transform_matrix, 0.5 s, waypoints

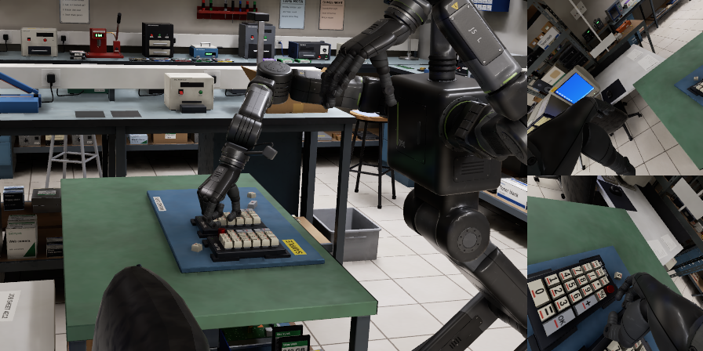R 543 5 50, -16 -9 -98, 86 47 -18, 11, tips 18 28 106, 17 65 107, 6 43 74, -10 40 66, -21 39 60. L 420 443 411, 0 0 -100, -100 0 0, 96, tips 15 12 123, 21 -106 124, 4 -106 125, -13 -107 122, -28 -104 102. Base. Camera 909 1575 589, -27 -93 -25, -96 27 4
right matrix: -0.480 0.862 -0.159 0.543 0.877 0.472 -0.087 0.005 0.000 -0.181 -0.983 0.050; gripper: 0.011; thumb: 0.018 0.028 0.106; index: 0.017 0.065 0.107; middle: 0.006 0.043 0.074; ring: -0.010 0.040 0.066; little: -0.021 0.039 0.060
left matrix: 0.001 -1.000 -0.003 0.420 -1.000 -0.001 -0.001 0.443 0.001 0.003 -1.000 0.411; gripper: 0.096; thumb: 0.015 0.012 0.123; index: 0.021 -0.106 0.124; middle: 0.004 -0.106 0.125; ring: -0.013 -0.107 0.122; little: -0.028 -0.104 0.102
base: 0.000 0.000 0.000

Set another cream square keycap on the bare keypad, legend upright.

right matrix: -0.722 0.673 -0.158 0.616 0.691 0.704 -0.163 0.053 0.001 -0.227 -0.974 0.032; index: 0.017 0.065 0.108
left matrix: 0.001 -1.000 -0.002 0.420 -1.000 -0.001 0.000 0.443 0.000 0.002 -1.000 0.411
